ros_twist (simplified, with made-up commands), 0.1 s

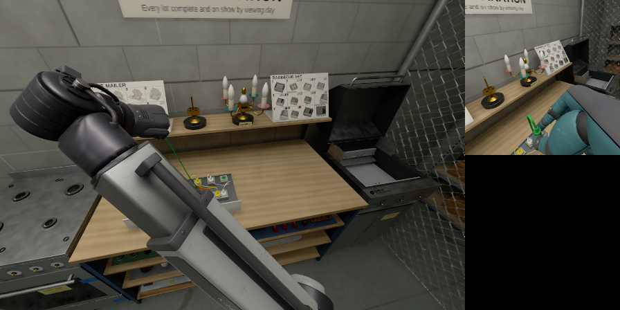R 476 275 608, 65 25 -72, 38 -93 2, 0, tips 12 40 123, 17 60 122, 7 33 71, -8 29 64, -17 31 57. Base. Camera 37 153 825, 77 -18 -61, -23 -97 0

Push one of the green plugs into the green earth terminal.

twist: {linear: {x: -0.064, y: 0.091, z: 0.078}, angular: {x: 0.09, y: -0.32, z: -0.10}}
gripper: {position: 0.000}
thumb: {thumb_x: 0.000, thumb_y: 0.000, thumb_z: 0.000}
index: {index_x: 0.000, index_y: 0.000, index_z: 0.000}
middle: {middle_x: 0.000, middle_y: 0.000, middle_z: 0.000}
ring: {ring_x: 0.000, ring_y: 0.000, ring_z: 0.000}
little: {little_x: 0.000, little_y: 0.000, little_z: 0.000}
cmd_vel: {linear: {x: 0.000, y: 0.000}, angular: {z: 0.00}}
